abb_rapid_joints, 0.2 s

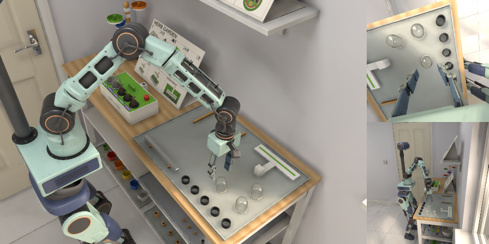R joints 26 42 -24 90 20 53 33, 431 -368 104, -1 1 -100, -100 0 1, 61. Torso joints 409. Base. Camera -151 -935 1058, 44 60 -67, 80 -60 0
MoveAbsJ [26.2,41.7,-23.8,90.0,19.8,53.3,33.4], vmax, fine, tool0;
g_MoveTo 61.1;
Set_torso [409.0];
Set_base [0.0,0.0,0.0];

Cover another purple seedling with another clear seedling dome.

MoveAbsJ [27.3,42.8,-23.7,88.3,20.0,53.3,32.8], vmax, fine, tool0;
Set_base [-0.2,0.0,0.0];
